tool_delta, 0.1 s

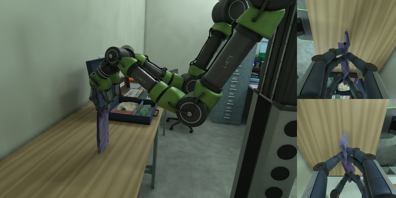R -178 293 845, -6 100 -7, 99 5 -16, 0, tips 0 -12 147, 12 5 147, -12 6 147. L -194 293 756, -4 100 9, -99 -5 15, 2, tips 0 7 146, 12 -14 147, -12 -10 147. Base. Camera 1356, 1 31 95, 100 -5 0

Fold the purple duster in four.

R497512472501500500499t500534479i500475486m500474485 L498488471499500500498t500467478i500526488m500526486 B500500500
